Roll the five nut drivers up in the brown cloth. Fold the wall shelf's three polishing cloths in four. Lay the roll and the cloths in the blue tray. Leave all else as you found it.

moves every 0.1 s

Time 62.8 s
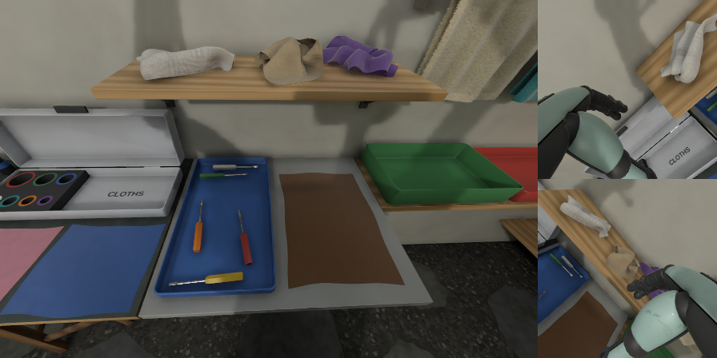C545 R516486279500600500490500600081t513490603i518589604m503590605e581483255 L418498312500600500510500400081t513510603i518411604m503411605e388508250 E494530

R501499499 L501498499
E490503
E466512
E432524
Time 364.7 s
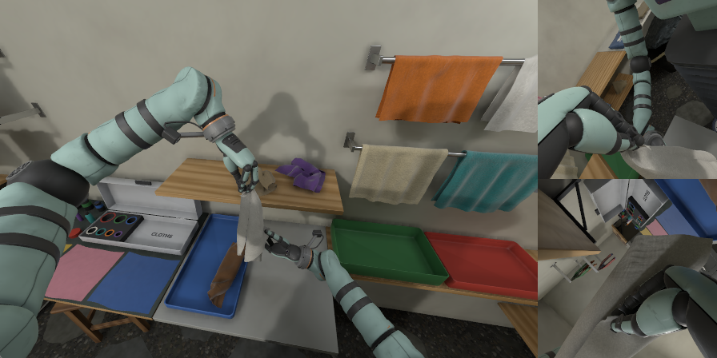C536 R495617339444418510419557515000t512535605i518542605m504543606e566627262 L483570332500600500414500550000t509460604i517464603m505455608e407555314 E509536

Rt505536483i497479489m501488493
hold
hold
hold
hold
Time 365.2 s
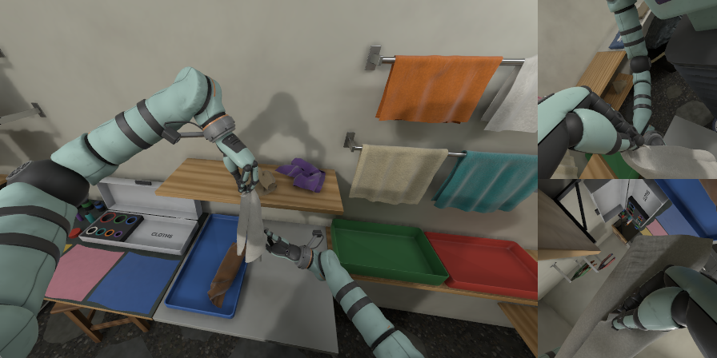C536 R495617339444418510419557515000t512537605i518541605m503542606e566627262 L483570332500600500414500550000t509460604i517464603m505455608e407555314 E509536

R503498498502501498500 L501500499
R505497498504502496500 L501501499500499500500
R506497498506502495500 L501502499
R508497498508503494500 L501504499500498500500
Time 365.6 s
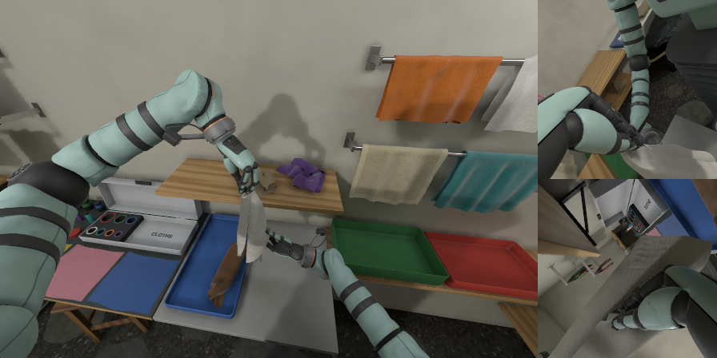C536 R497617339440420507423560520000t512537605i518541605m503542606e568627261 L483571332500600500413500550000t509460604i517464603m505455608e406556314 E509536

R509497498510504493500 L501505500500497500500
R510497498511504492500 L501505500
R511496497511504491500 L501505500500498500500
R511495497511505491500 L501505500500497500500
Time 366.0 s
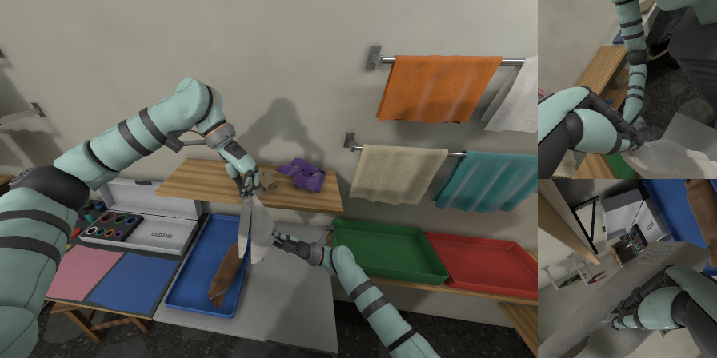C536 R501616338430428499432565535000t512537605i518541605m503542606e573627260 L484574333500600500411501546000t509460604i517464603m505455608e406558313 E509536

R510496497511505492500 L501505499500497500500
R510496498511504492500 L500505499501498500500
R510496498511504492500 L500505499501498500500
R510496497511505492500 L501506500500498500500
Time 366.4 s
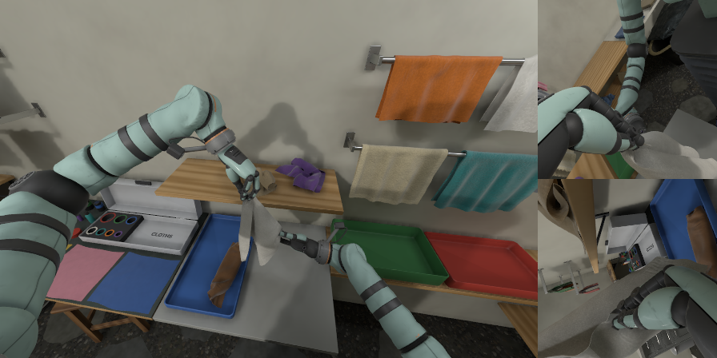C536 R505615337421438493444566550000t512537605i518541605m503541605e578626258 L483577333500600500410500543000t509460604i517464603m505455608e405559313 E509536

R509496497511504492500 L501506500500498500500
R510496497511504491500 L501505499
R510495497511505491500 L501505500500498500500
R510495497511505492500 L501505500
